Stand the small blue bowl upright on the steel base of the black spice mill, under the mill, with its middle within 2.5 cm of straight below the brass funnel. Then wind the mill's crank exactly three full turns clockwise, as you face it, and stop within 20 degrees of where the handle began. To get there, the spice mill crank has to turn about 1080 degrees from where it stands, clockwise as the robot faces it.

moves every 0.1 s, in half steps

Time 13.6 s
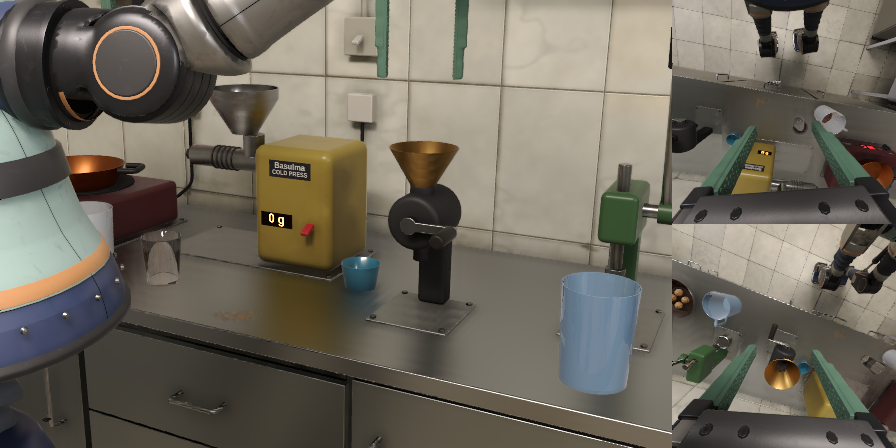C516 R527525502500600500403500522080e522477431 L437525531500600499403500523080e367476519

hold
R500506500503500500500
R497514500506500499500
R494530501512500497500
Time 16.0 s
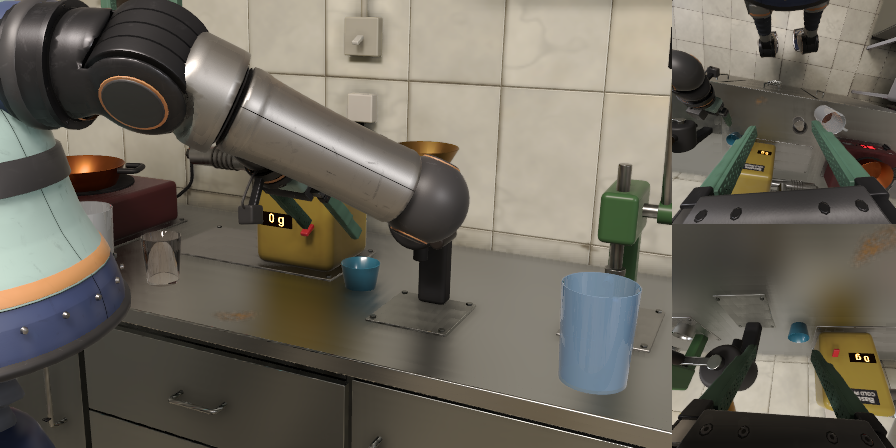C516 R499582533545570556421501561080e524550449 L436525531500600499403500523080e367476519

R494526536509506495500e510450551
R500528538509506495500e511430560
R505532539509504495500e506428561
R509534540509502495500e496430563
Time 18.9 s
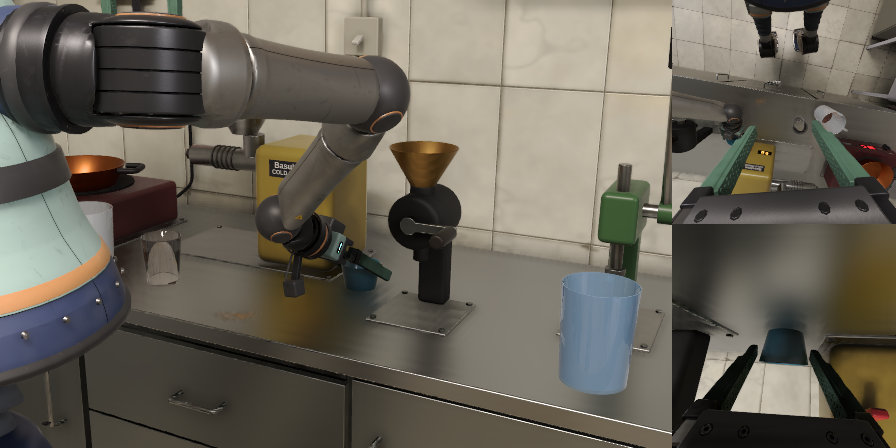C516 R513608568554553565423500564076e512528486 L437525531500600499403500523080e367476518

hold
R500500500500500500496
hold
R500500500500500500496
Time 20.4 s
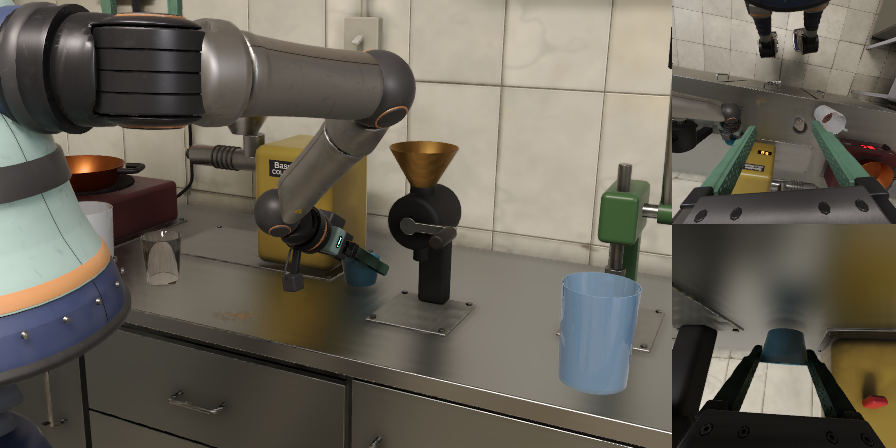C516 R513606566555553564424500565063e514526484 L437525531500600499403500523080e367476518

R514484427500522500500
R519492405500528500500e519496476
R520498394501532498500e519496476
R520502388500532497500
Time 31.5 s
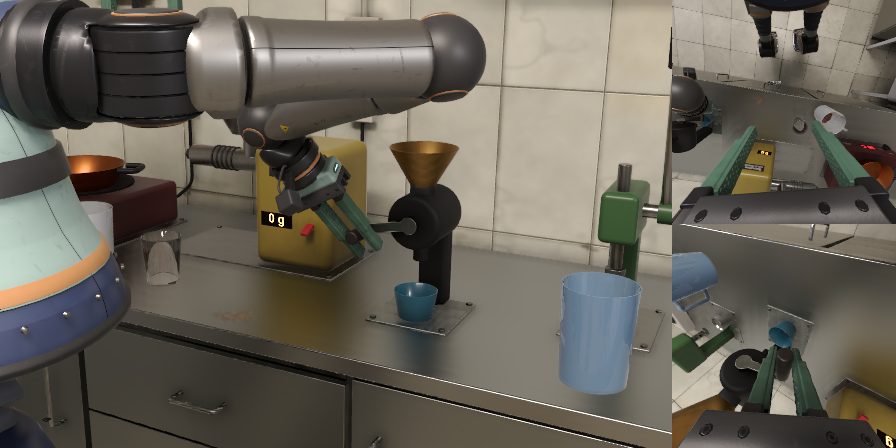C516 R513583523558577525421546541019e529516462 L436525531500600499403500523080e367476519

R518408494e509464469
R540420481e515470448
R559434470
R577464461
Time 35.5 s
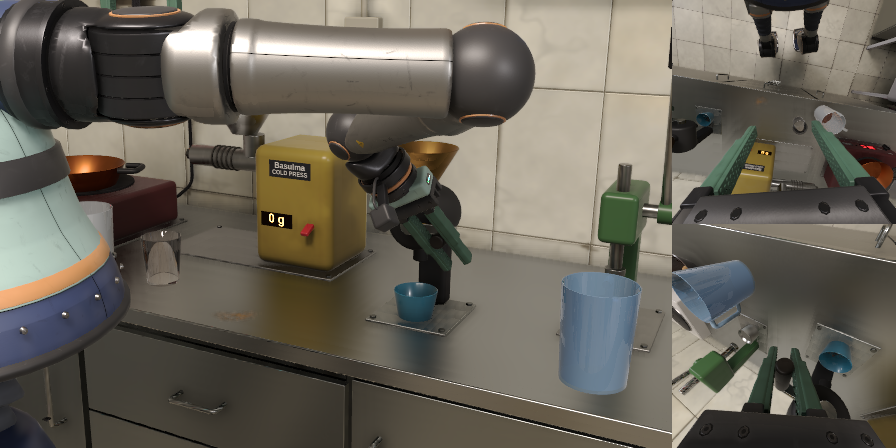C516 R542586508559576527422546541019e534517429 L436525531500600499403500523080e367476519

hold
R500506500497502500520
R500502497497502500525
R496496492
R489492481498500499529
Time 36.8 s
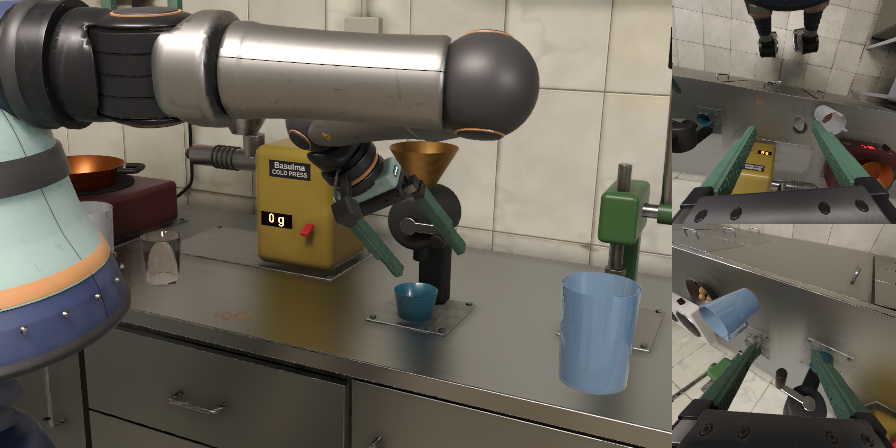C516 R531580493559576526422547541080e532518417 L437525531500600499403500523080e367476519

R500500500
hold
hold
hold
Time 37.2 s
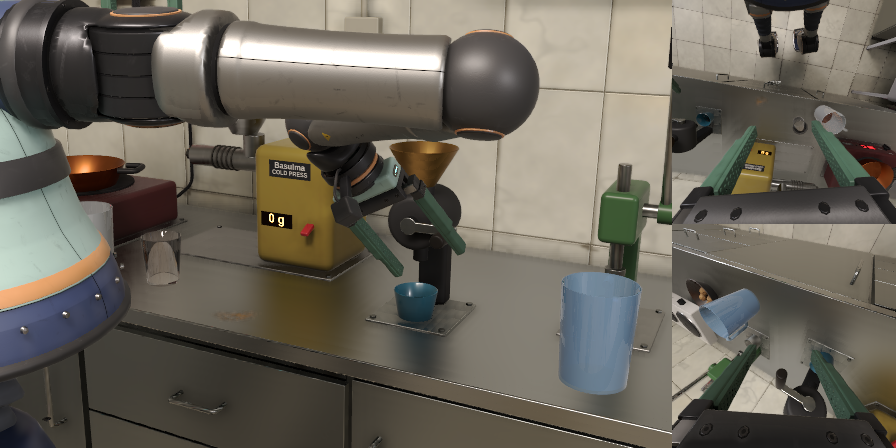C516 R531580493559576526422547541080e532518417 L437525531500600499403500523080e367476519

hold
hold
hold
hold
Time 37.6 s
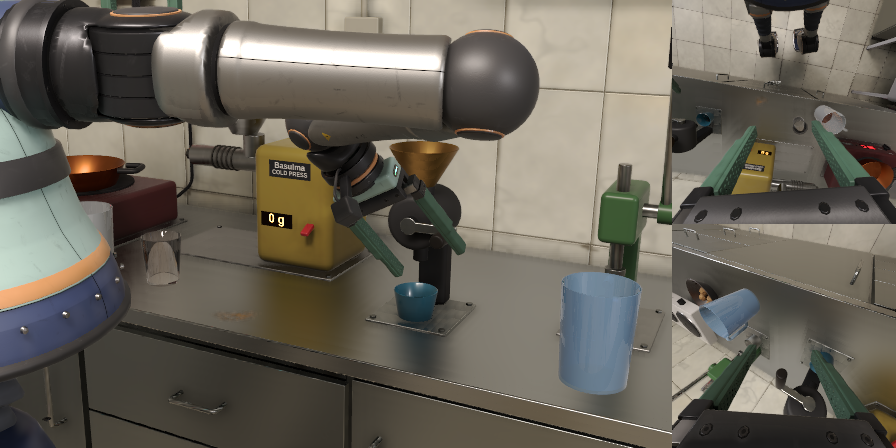C516 R531580493559576526422547541080e532518417 L437525531500600499403500523080e367476519

done
